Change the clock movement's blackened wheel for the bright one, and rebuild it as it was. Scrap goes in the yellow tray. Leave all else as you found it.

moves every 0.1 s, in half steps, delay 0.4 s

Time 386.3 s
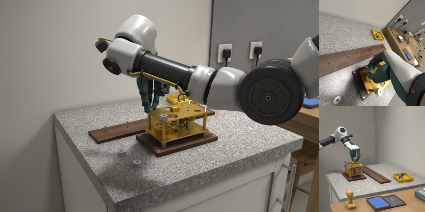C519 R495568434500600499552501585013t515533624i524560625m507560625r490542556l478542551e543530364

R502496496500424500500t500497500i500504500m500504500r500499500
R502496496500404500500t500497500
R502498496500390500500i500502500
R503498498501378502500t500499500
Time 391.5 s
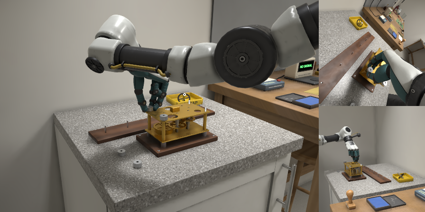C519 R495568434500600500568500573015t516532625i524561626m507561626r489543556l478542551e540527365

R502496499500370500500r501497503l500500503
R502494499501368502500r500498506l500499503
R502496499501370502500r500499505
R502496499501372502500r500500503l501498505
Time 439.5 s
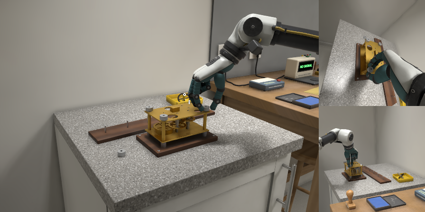C519 R534568435501600500402501481018t516531624i523563625m506563625r490543556l478542551e623525398

R499496496500426500500t499504500m500502501
R502496496500478500500t500502499m500500501r500500502
R502498496502530499500t500506498i499498499m500498499r500500498l500501499
R503498498502578499500t500511496i499495498m500495498r500500497l501500497
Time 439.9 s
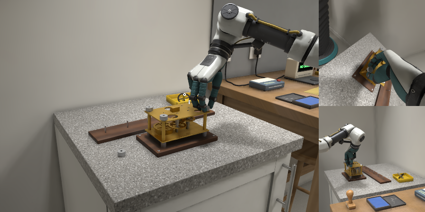C519 R534568435500600500435500424017t515532624i524565625m506564625r490540564l479539557e601530399

R503498498502602499500r500500497l501500497
R502496496500608500500r500500497l501501497
R501496494501602502500t502508498m500496499r500500497l501501497
R499496496501596502500r500500497
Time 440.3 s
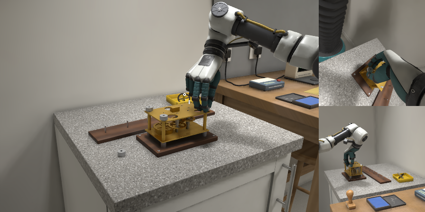C519 R534568435501600500429501429015t515534624i523563625m506562624r490540564l479539558e604529399

R498496494501592502500r500501497l500500498
R496496495501592502500i499496500r500501497l500500498
R496496495501598502500
R498496497501604502500r500501498l500501498
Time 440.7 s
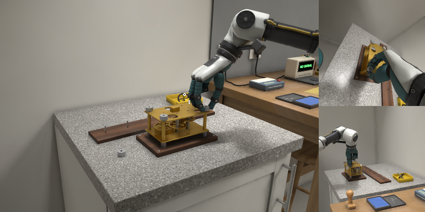C519 R534568435501600500401501489013t514535623i523564624m506563624r490540561l479540554e625525398

R498496497503610500500t502509498i500496499m500495499r500501498
R499496498502616499500
R499496498502618499500
R499496498502620499500t502511497i499495498r500501499l500501499
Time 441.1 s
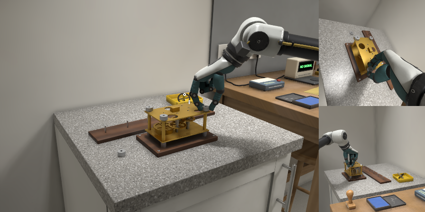C519 R534568435500600499413501549013t515535624i523563625m506562624r490541558l479540552e627533390

R499496498502622499500
R499496498500620497500
R499496498500608497500
R499496498502586496500
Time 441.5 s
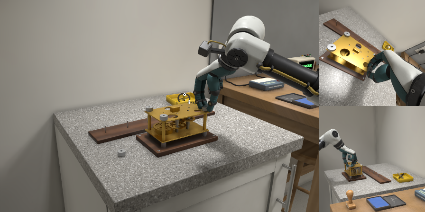C519 R534568435499600499471501596013t515534624i524563625m506560625r490542556l478541551e604552372

R500496500503554498500
R502494499502526499500
hold
hold
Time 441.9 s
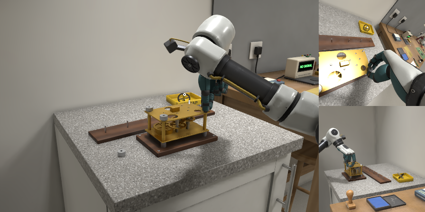C519 R534568434499600499538501592012t515534624i524563625m506560625r490543556l478542550e581553365

R502496499502478499500t502510497i499496499
R502496499502450499500t501505499i500498500m500499500
R503496500500418500500t500499500i500501500m500501500
R503496500500398500500t499497500i500503500m500503500
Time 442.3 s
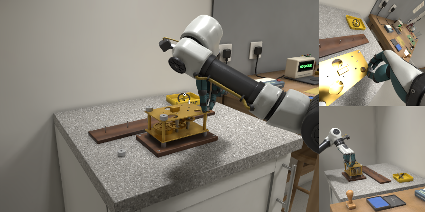C519 R534568434499600499549501587013t515534624i524563625m506560625r490543556l478542550e578552365

R503496500501386502500i500503500m500503500
R502496499501380502500i500501500
R500496497501380502500i500498500
R499496496500382500500i500497500
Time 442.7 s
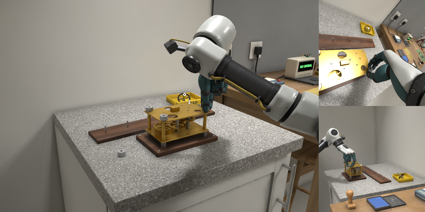C519 R534568435500600499506501600016t516532625i524564625m506562625r490543556l478542550e591554367

R499496496498384501500
R498496497498390501500t500498500i500499500r500499502l500499501
R498496497498396501500
R499496498500404503500i500498499
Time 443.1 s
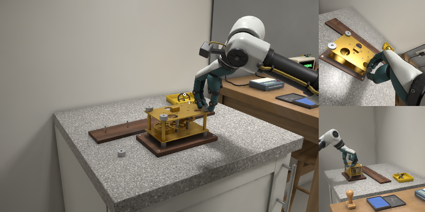C519 R534568435501600500434501575018t515531624i524564625m506564625r490543556l478542550e619544382

R498496501498408501500
R498496501498408501500i500499500
R497496500498404501500
R499496498498398501500
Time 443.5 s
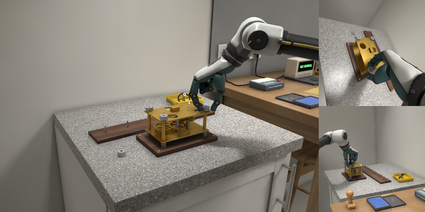C519 R534568435501600500401501515020t515529624i524563625m506564625r490542558l478541551e629526396

R498496497500390500500t500503500i499501500m500498500r500499505l501499505
R498496497501398502500t500505500r500498508l501498508
R498496497500418500500t500505500m500501500
R500496497500464500500t500503500i500501500m500502500
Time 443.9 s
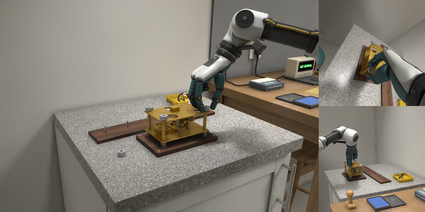C519 R534568435501600500411501455020t515529624i524563625m506564625r490542558l478541551e615527399

R502496496502514499500t500505499i500499500m500498500
R505498496502564499500t500511496i500495499m500494498r500501498l500501498
R505498496502596499500t501516494i499493498m500492497r500500497l501500497
R502496496500606500500l501500497
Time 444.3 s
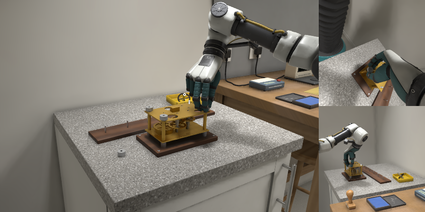C519 R533568435500600499446499416018t516531625i523564625m506564625r490540565l479539559e596530399

R501496494500604500500i499494498m500492497r500500497l501501498
R499496496500600500500r500500497l500500498
R499496496501594502500l500500498
R499496496501592502500r500500497l500500498
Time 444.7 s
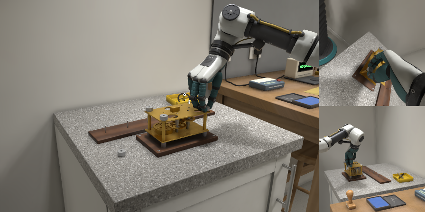C519 R534568435501600500412501453013t514535624i523562625m506562625r490540563l479539557e615528399

R499496496501596502500
R498496497501602502500r500501497l500501498
R498496497503608500500
R498494497502616499500
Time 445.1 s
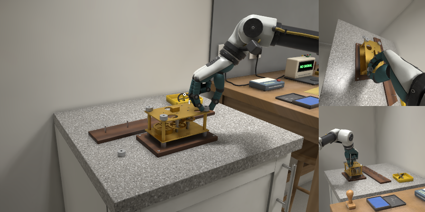C519 R534568435501600499401501514012t515535623i523562625m506562625r491540560l479540554e629525396

R499494498502620499500t502513496r499501499l500501499
R499496498502620499500
R499496498502620499500
R499496498500620497500m499494498r500502499
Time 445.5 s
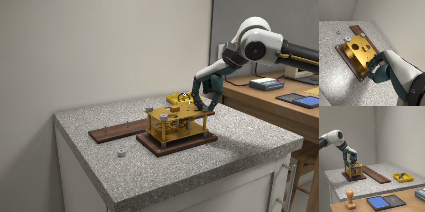C519 R534568435500600499432501573012t515535624i524562625m506561625r491541557l479541552e620543383

R499494498500612497500
R500494497502592496500
R502494499503554498500t501508498i500497499m500497499
R502494499502500499500t500501500i500499500m501500500r500499500
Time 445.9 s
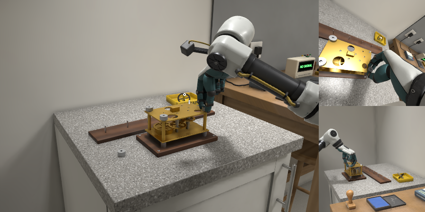C519 R534568435499600499504501600012t516534624i523562624m506560624r490542556l478542552e592554367

R502496499500450500500t500498500i500502500m501502500
R503496498500412500500t500498500i500503500m500503500
R503496498500392500500
R502496499500382500500i499500500
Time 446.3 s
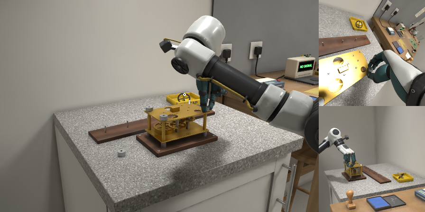C519 R533568435500600500541500591014t515533624i524562624m506561625r490543556l478542551e580553365

R500496497500380500500i500498500
R499496496501380502500
R499496496500382503500
R498496494498386501500
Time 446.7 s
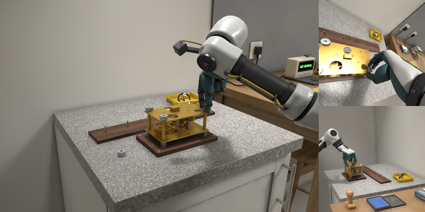C519 R534568435501600499479501598019t516531624i524564624m506563625r490542556l478542551e600553371

R499496496498390501500
R498496497498398501500i499497500
R499496498498406501500
R497496500498408501500i499497499
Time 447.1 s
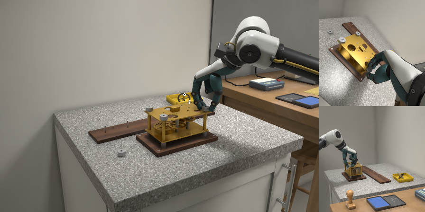C519 R534568435501600500417501556018t515531624i524564625m506564625r490542556l478542551e625536388

R499496498498406501500i500497499
R499496498498404501500
R498496497498396501500i500497499
R498496497498392501500t500504500i500501500m500501500r500498510l501497508
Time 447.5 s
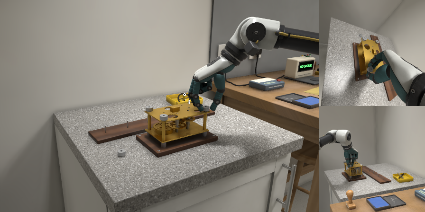C519 R534568435501600501400501495018t515531624i523563625m506564625r490542556l478542551e626525398

R498496497500404500500
R498496497500426500500t500504500i500502501
R499496496502458499500t500503499i499500500m500499500
Rt500509497i499496499m500496499r500501498l500501499
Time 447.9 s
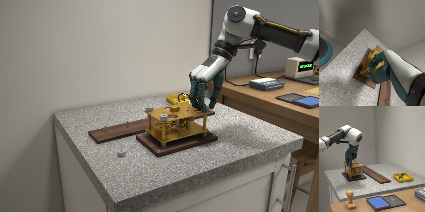C519 R534568435500600500425500434017t515532624i524562625m506564625r490541558l479541553e607529399

Rt500515495i499493498m500493498r500500497l501500497
Rt501516495m500494498r500500497l501500497
Ri500495499m500495498r500500497l501500497
R499496496500516500500t501515495r500500497
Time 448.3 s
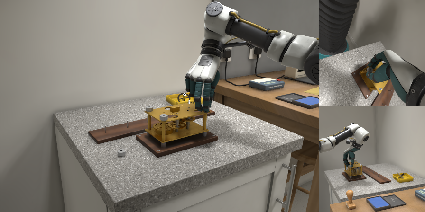C519 R534568435500600500451500413016t516532625i523563625m506563625r490540565l479539559e594530399

R500496497500538500500r500500497l500500498
R500496497500570500500t501516495r500500497l500500498
R502496496502596499500l500500498
R502496496502608499500r500501497l500501498
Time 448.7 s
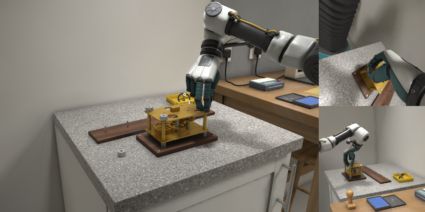C519 R534568435500600500450500414013t516533624i523561625m506561624r490540561l480539555e594530399

R502496496501604502500t502514495i499495498
R500498497501596502500
R498498497501594502500m500493497r499501499l500501499
R496496498501592502500
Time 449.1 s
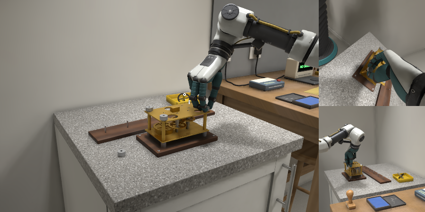C519 R534568435502600500412501453013t515535624i524561625m506563624r491540558l479539553e614528399

R496496498501594502500t502508498i499496499m500495498r499501499l500501499
R497498500500600500500r500502499l500501499
R497498500500608500500t502509497
R498496501500614500500
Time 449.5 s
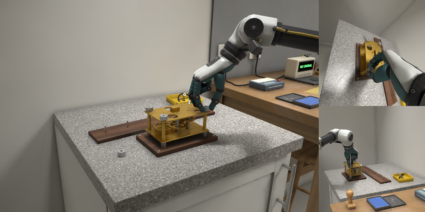C519 R534568435501600500401501513012t516535624i524561624m506563624r490541557l479541552e629525396

R499496498502618499500t504512496i498495498m500495498
R499498498502618499500t505513496i498493498
R498498497500618497500t506514495m500497499
R496498498499620498500
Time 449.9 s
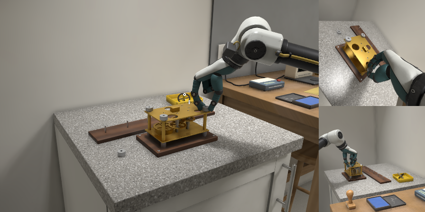C519 R534568435500600499431500573013t514535624i524562625m506562624r490543556l478542551e621542383

R495496496499612498500t507514495i498491497m500499500
R494496499500592497500
R496496501500568497500t509513496
R497496500500536497500
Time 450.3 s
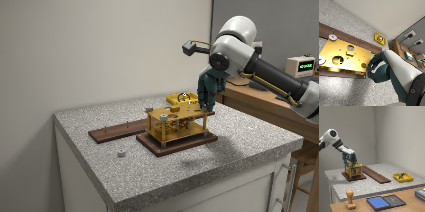C519 R534568435499600499502501600011t513535624i524563625m506559623r490543556l478542551e593554367

Rt512514496
Rt512513496m500498499
hold
Rt510511497i499493498
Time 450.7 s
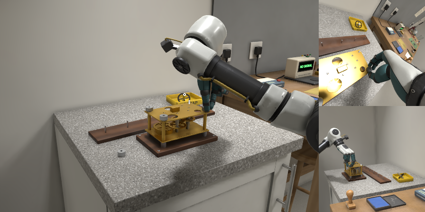C519 R534568434500600500548500588010t511536623i523562625m506559623r490543556l478542551e579552365

Rt504505499i500497499m499500500
Rt500499500i500501500m500501500
Rt500497500i500503500m500504501
Rt501496500i500505500m501506501
Rt503493500i500506500m500508501r500498504l500499503
Rt503493500i500502500m500507501r500499504
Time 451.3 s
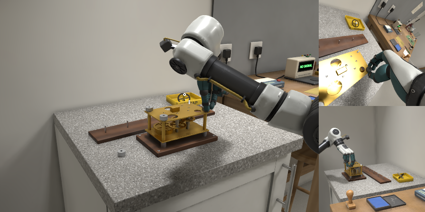C519 R534568434500600500549500587011t511535624i524563625m506558623r490543556l478542551e578552365

Rm500504501r500498507l501498506
Rm500501501l500499504
Rt501500501r500500503l500500503
Rr500500502l500500502
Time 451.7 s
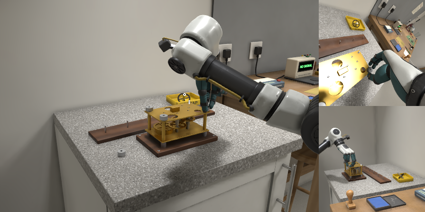C519 R534568435500600500548500588025t513528624i523569625m506566624r490542559l478541553e578552365

Rr500500502
hold
Rr500500502l501500501
R498490497
R491474494500494500500
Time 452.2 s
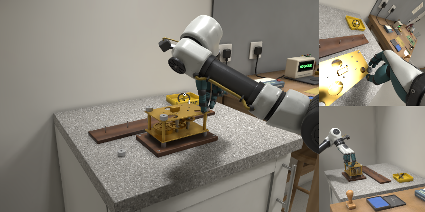C519 R534568435500600500548500588027t515526625i523568625m506568625r490541565l478540558e578552365

R468464487500478500500t500499499i500501500m500501500l500499501
R429472471500448500500
R393488457500424500500t500499500
R378496449500412500500
R372496448501410502500
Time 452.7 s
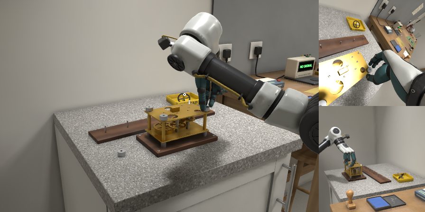C519 R532565434500600500544500590027t515526624i523568625m506568625r490541566l479539559e576552365

R372496448500408503500
R373498450500408503500
R374500451498408501500
R383518452501414502500
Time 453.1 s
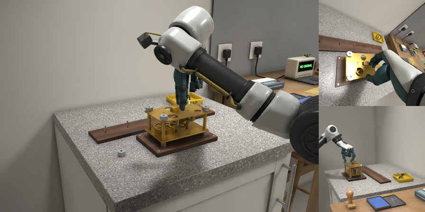C519 R510563425501600500492500600029t514525624i523569625m506568625r490541566l479539560e567551355

R406554460501432502500
R434582472500452503500
R468588484498476501500
R490570493
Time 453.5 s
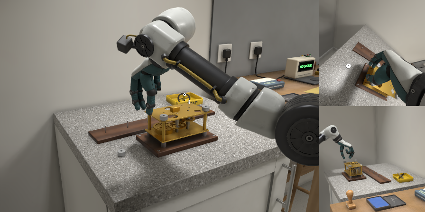C519 R486564416501600500438501578029t514525624i523569625m506568625r490541566l479539560e558548352

R502540496
hold
hold
hold
